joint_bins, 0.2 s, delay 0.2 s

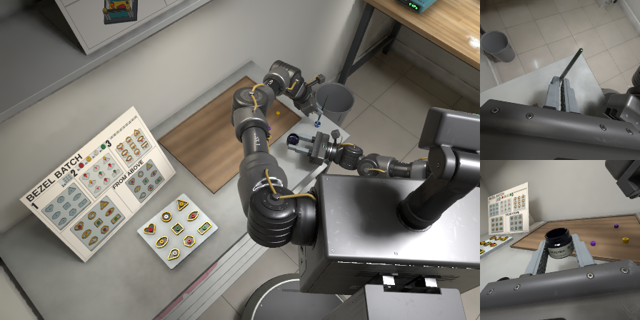R joints 47 10 -98 64 20 23 -124, 540 139 88, 26 97 0, 97 -26 0, 42. L joints 74 12 -93 48 -46 20 49, 676 40 100, 11 -63 -77, -98 -17 0, 5. Torso joints 860. Base. Camera -264 350 1267, 52 -2 -86, 4 -100 4

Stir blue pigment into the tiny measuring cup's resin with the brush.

128 127 128 128 128 126 127 76 129 131 128 126 127 132 125 0 128 128 128 128
